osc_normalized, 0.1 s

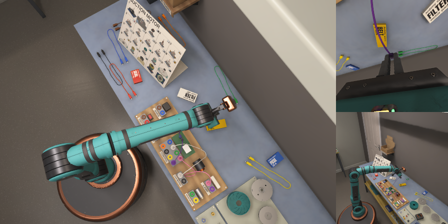R 654 -406 147, 39 -21 -90, 50 87 2, 11. Base. Camera 328 -370 1268, 18 14 -97, 57 -82 -1

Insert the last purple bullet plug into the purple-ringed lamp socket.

[-0.080, -0.060, 0.043, 0.069, 0.066, -0.219, 1.00, 0.000, 0.000, 0.000]
